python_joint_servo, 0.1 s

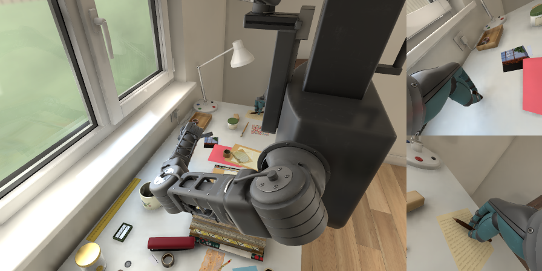R joints 90 112 -130 86 -141 24 -104, 249 -797 761, 4 -4 -100, 53 -84 6, 5, tips 15 36 124, 24 55 126, 6 56 125, -10 43 56. L joints 58 -8 -89 67 32 -51 45, 482 -255 779, 3 -5 -100, -72 69 -5, 0, tips 16 -36 125, 16 -57 125, 7 -45 62, -10 -43 55. Torso joints 398. Base. Camera 69 525 1503, 32 -75 -58, -92 -39 -1
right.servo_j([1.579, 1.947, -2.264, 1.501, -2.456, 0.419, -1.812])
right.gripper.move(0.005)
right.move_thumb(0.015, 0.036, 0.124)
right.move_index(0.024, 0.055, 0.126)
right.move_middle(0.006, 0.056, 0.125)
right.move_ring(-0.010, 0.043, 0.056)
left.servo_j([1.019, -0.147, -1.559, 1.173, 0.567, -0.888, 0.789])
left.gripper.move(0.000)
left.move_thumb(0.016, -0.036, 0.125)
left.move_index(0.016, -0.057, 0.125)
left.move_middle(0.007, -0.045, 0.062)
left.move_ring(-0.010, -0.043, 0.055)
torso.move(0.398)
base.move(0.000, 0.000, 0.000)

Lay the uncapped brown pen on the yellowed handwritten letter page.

right.servo_j([1.586, 1.948, -2.273, 1.503, -2.469, 0.420, -1.802])
right.gripper.move(0.000)
right.move_thumb(0.015, 0.050, 0.119)
right.move_index(0.022, 0.048, 0.124)
right.move_middle(0.006, 0.049, 0.122)
left.servo_j([1.017, -0.148, -1.560, 1.170, 0.565, -0.886, 0.789])
left.move_thumb(0.017, -0.049, 0.120)
left.move_index(0.018, -0.043, 0.120)
